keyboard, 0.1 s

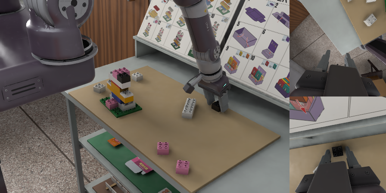R 235 607 1008, 27 94 21, 62 0 -78, 48. L -285 507 1270, 0 100 0, -13 0 -99, 48. Base. Camera 639, 0 50 87, 100 1 0

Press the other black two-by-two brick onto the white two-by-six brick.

-
